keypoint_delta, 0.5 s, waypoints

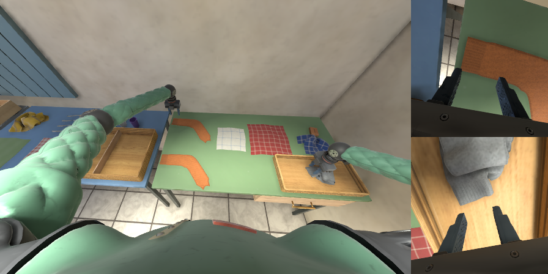R 663 790 359, 0 100 0, 0 0 -100, 42. L -252 766 831, 0 100 0, 100 0 -5, 56. Base. Head 0 52. Camera 1668, 0 79 61, 100 0 0

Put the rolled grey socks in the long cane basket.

R522554504494500500506500500 L500500500 B500500500
